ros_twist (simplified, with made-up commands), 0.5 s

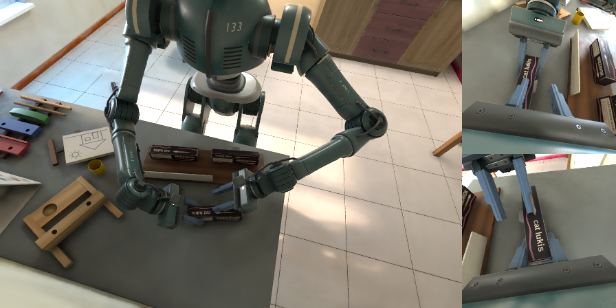R 496 70 17, -20 72 -67, 96 27 0, 35. L 454 115 55, 22 -74 -64, -96 -28 -1, 42. Base. Camera 716 186 680, -57 -10 -82, -24 97 6

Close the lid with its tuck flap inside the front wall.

right_twist: {linear: {x: 0.000, y: 0.000, z: 0.000}, angular: {x: 0.00, y: 0.00, z: 0.00}}
right_gripper: {position: 0.032}
left_twist: {linear: {x: 0.019, y: 0.007, z: 0.009}, angular: {x: -0.01, y: 0.02, z: 0.00}}
left_gripper: {position: 0.042}
cmd_vel: {linear: {x: 0.000, y: 0.000}, angular: {z: 0.000}}
